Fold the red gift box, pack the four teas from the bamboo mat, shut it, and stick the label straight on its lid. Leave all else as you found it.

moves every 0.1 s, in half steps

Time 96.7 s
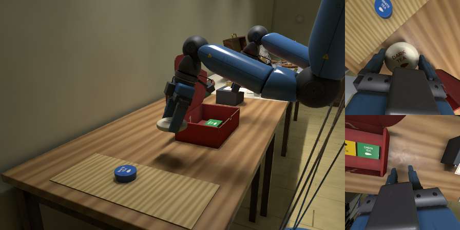C518 R568565533470594516517488598032e654534490 L503570446467594493480500598091e586534405

L588500565500496500500
L575500576
L563500587501496498500
L553500597
L547500602501496498500
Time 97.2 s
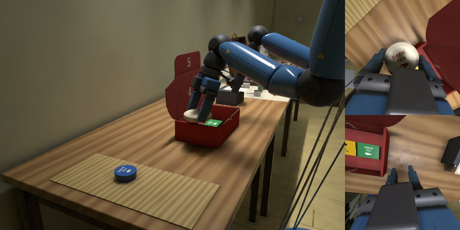C518 R568565533470594517517488598032e654534490 L522570467467594492476500597091e588533409

L547500602
L549498602502498501500
L550498600502496501500
L548504598
L545512595501498498500
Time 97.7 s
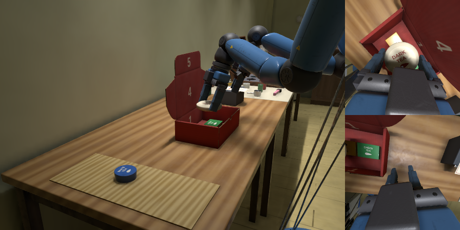C518 R568565533470594517517488598032e654534490 L535571495467594491473500596091e584529427

L536534576
L521560547
L512566526
L506560508
L502546501
